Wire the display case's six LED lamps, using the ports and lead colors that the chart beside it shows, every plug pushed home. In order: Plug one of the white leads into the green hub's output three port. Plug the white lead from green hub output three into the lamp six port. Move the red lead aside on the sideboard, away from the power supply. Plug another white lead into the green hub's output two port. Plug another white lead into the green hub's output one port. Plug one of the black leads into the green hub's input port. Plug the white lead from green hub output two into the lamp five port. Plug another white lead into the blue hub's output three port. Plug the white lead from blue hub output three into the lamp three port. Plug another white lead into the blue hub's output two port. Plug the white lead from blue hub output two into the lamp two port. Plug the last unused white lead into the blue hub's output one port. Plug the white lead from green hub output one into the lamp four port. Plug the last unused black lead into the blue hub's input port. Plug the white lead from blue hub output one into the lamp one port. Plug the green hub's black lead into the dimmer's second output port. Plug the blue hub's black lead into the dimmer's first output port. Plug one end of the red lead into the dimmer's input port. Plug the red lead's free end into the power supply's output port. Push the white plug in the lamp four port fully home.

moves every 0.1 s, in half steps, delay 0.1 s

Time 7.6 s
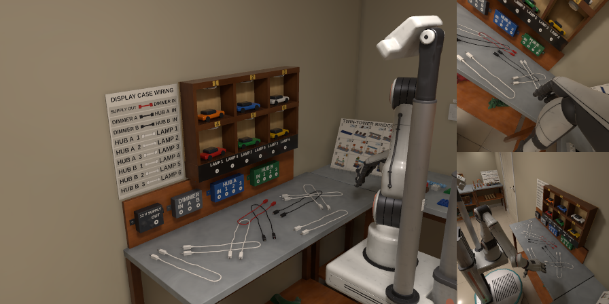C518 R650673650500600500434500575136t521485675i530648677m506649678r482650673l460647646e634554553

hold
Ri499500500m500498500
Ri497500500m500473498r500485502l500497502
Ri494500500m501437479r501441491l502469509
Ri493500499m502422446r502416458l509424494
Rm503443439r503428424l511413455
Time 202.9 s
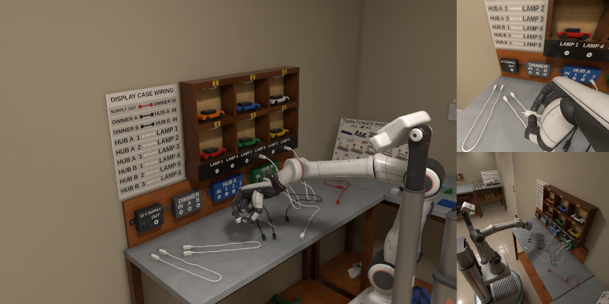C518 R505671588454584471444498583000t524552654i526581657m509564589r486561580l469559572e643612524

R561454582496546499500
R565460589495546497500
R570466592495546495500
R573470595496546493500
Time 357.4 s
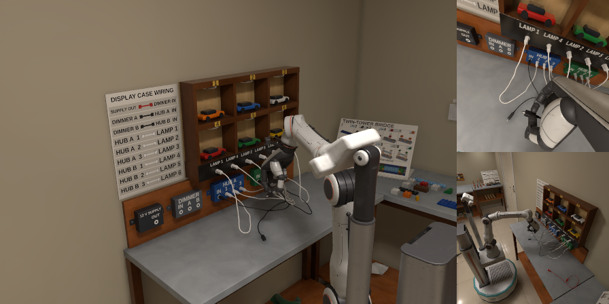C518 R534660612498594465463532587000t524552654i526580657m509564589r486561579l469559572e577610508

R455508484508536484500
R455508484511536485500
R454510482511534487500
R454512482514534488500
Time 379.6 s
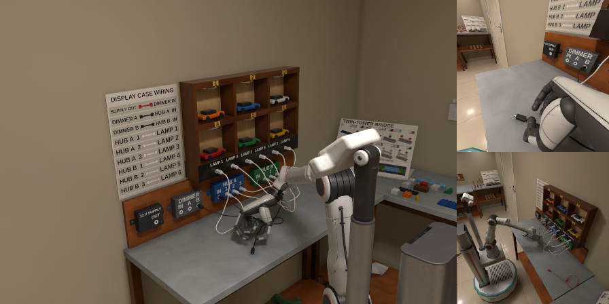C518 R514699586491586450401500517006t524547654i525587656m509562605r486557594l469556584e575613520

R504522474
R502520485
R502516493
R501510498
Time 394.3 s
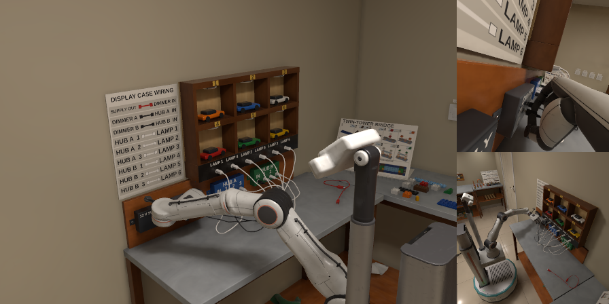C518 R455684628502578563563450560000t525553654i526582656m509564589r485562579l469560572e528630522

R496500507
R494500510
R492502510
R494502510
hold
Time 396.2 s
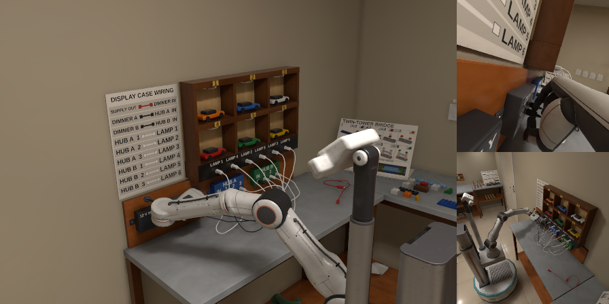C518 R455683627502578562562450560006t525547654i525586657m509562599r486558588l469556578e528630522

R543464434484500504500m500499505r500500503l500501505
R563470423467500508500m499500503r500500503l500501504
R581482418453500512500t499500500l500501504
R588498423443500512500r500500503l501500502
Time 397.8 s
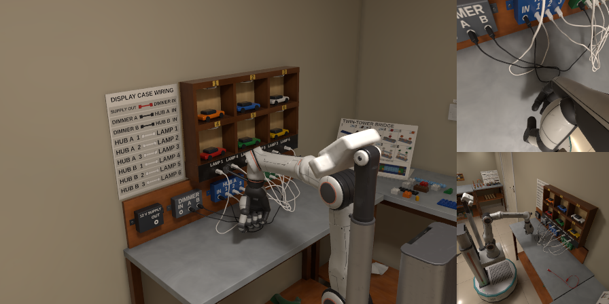C518 R507688588473577443513562577006t524547654i525587657m509561605r486557594l470556584e574610508

R536492505502460526500
R536490503507462527500
R534486506511462528500
R532484506515462527500
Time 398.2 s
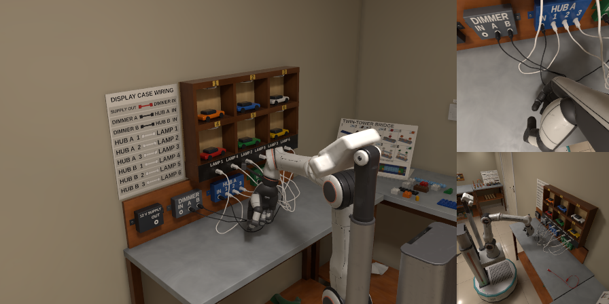C518 R514685590475575438476557578006t524547654i525587657m509561605r486557594l470556584e577610506

R532484504519464526500
R532482504523464525500
R532482504525466527500
R530482505525468527500
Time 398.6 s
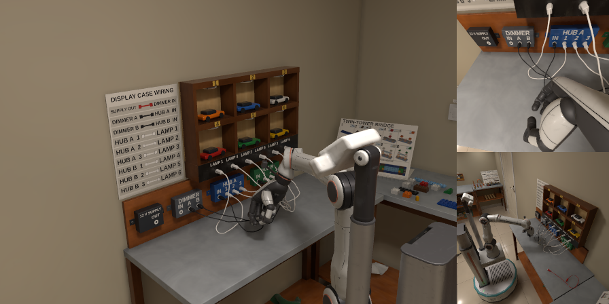C518 R521682591477580444445537575006t524547654i525587657m509561605r486557594l470556584e579610504

R530482503525470527500
R528484503525472525500
R523488502524476521500
R519490501520482516500
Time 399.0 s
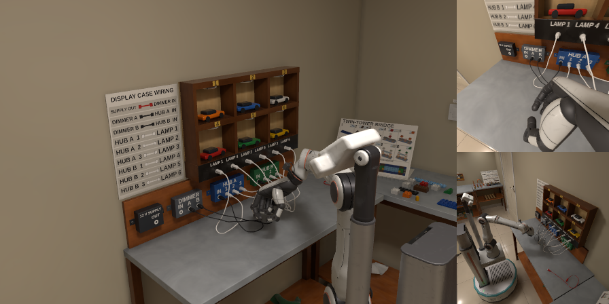C518 R527679593472585455425510566006t524547654i525587657m509561605r486557594l470556584e580609501

R515492501515488511500
R511494501510492508500
R504498501503496505500
hold
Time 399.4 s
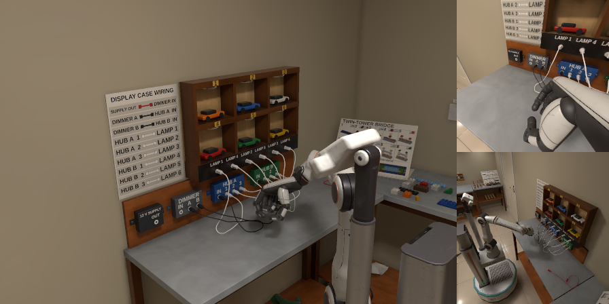C518 R529678594469587461421500561006t524547654i525587657m509561605r486557594l470556584e580609500

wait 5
R500500498
hold
R500498498
hold
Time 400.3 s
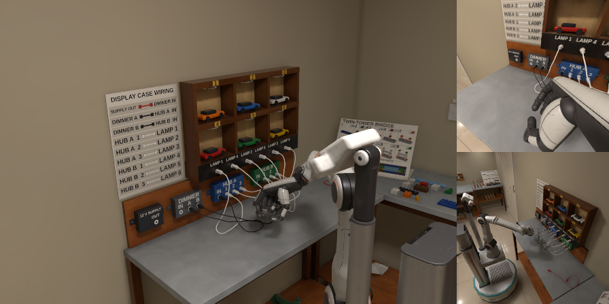C518 R529678593469586460421500561006t524547654i525587657m509561605r486557594l470556584e580609501

hold
B500497500
B500489500
B500477500
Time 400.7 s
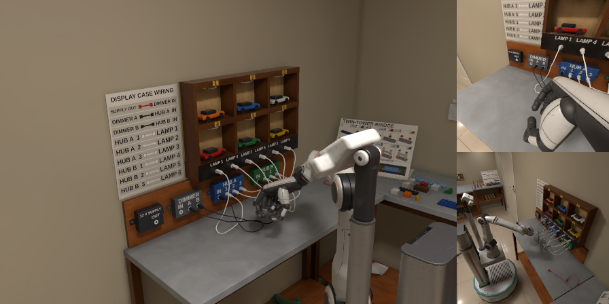C518 R529678594469586460421500561006t524547654i525587657m509561605r486557594l470556584e581609502

B501464500
B501454500
B501446500
B501440499
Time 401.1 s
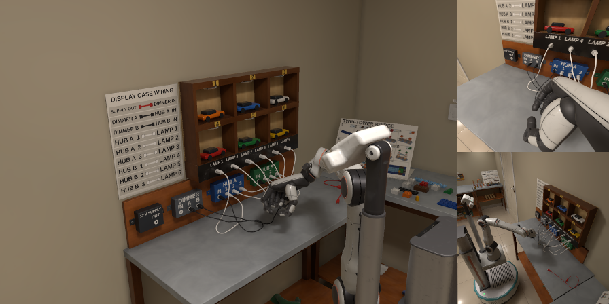C518 R541678605470587460421500561006t524547654i525587657m509561605r486557594l470556584e595609515

Ri501500500 B502437499
B502436500
Ri500499500 B501437500
Ri499500500 B501442500
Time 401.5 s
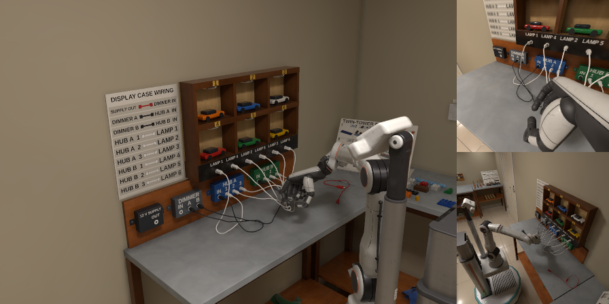C518 R562678624469586460421500561006t524547654i526587657m509561605r486557594l470556584e616609534

B501449500
B501456500
B500466500
B500479500
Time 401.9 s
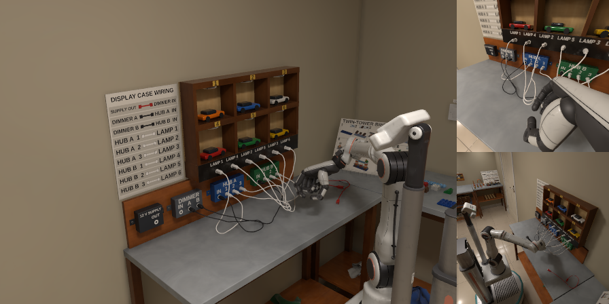C518 R578678639469586460421500561006t524547654i525587657m509561605r486557594l470556584e630609547

B500491500
hold
hold
hold
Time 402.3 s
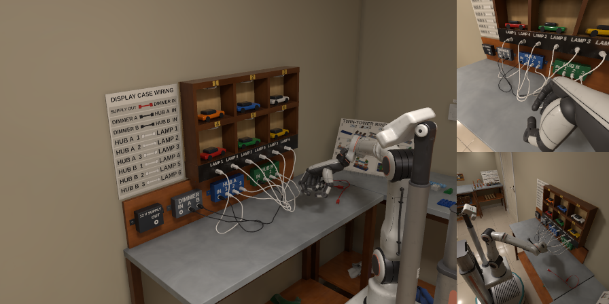C518 R581678641469586460421500561006t524547654i525587657m509561605r486557594l470556584e632609548

hold
R515506519500496498500
R532512539500494498500
R550520562501490496500
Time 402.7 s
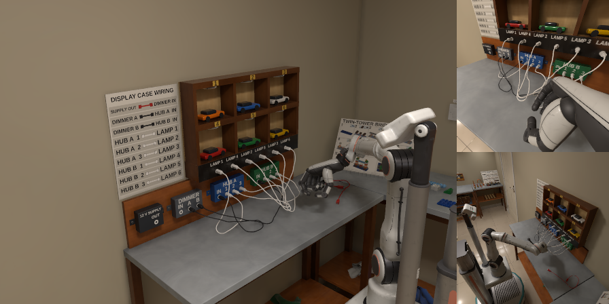C518 R583679644471587460420501560006t524547654i525587657m509561605r486557594l470556584e632610554

R561526571501488496500
R567530580501486496500
R570530584503486497500
R573530585503486497500
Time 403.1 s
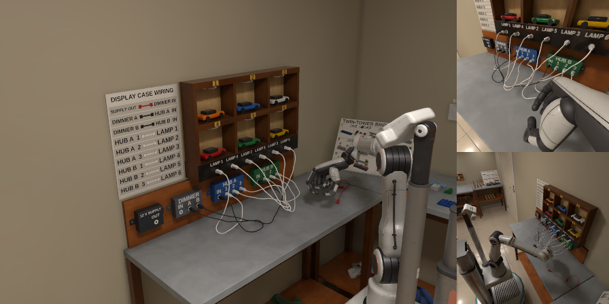C518 R597684660477588458415503552006t524547654i525587657m509561605r486557594l470556584e635615575

R575532585503486497500
R572532581506488499500
R566528576508488500500
R556522560508490500500
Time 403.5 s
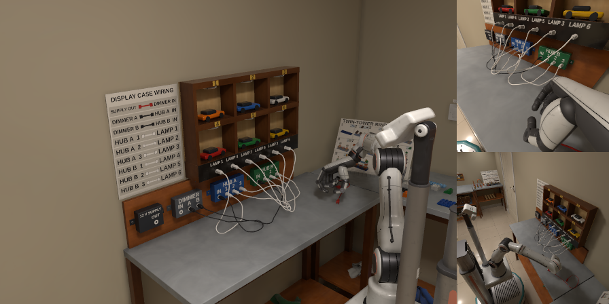C518 R614692681482590459409501542006t524547654i525587657m509561605r486557594l470556584e641626596

R545520551508494498500
R533514535506496499500
R522508523
R511502512
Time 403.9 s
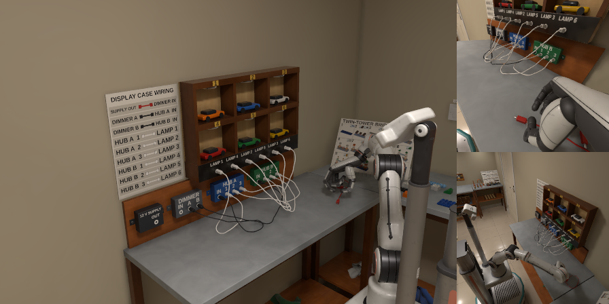C518 R622696689484591461408500539006t524547654i525587657m509561605r486557594l470556584e644634605

R502500501502500500500
hold
hold
hold
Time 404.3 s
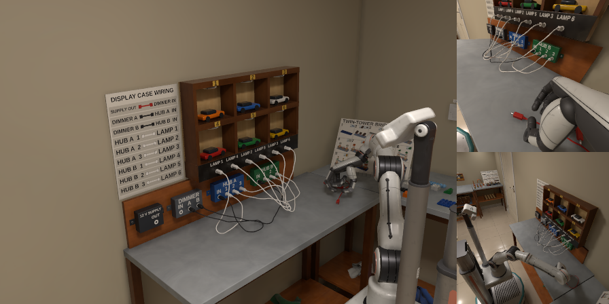C518 R623696691484591462408500539006t524547654i525587657m509561605r486557594l470556584e645634605

hold
R500496498
hold
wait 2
R494508483496498501500
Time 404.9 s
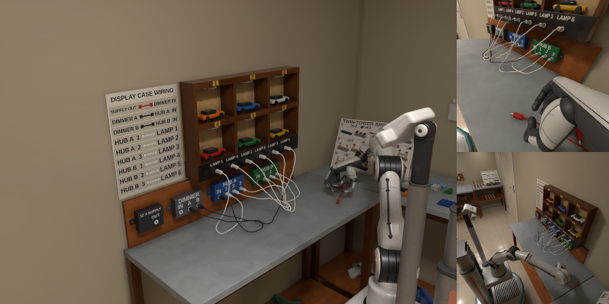C518 R623696691484591462408500539006t524547654i525587657m509561605r486557594l470556584e645634605

R490520469491498504500
R487526464487498505500
R489526466487498505500
R492524475
